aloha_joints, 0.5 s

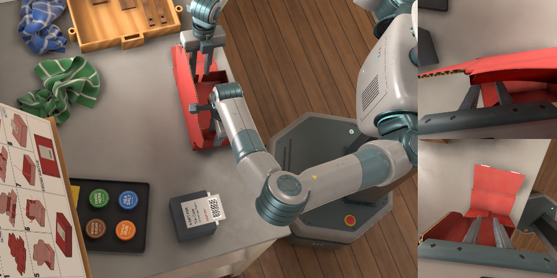R joints 95 24 -92 90 -77 79 -49, 630 -31 75, -6 23 -97, -92 -39 -4, 34. L joints 114 35 -118 112 -77 71 -89, 556 177 67, 0 1 -100, 35 -94 -1, 40. Torso joints 582. Base. Camera 672 848 1616, -6 -39 -92, -99 -11 11
[1.987, 0.613, -2.056, 1.959, -1.345, 1.246, -1.554, 0.31, 1.650, 0.425, -1.610, 1.572, -1.349, 1.371, -0.849, 0.27, 0.582, 0.000, 0.000, 0.000]

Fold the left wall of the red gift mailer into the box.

[1.981, 0.610, -2.052, 1.955, -1.341, 1.240, -1.556, 0.30, 1.645, 0.434, -1.611, 1.593, -1.367, 1.351, -0.842, 0.28, 0.582, 0.000, 0.000, 0.000]
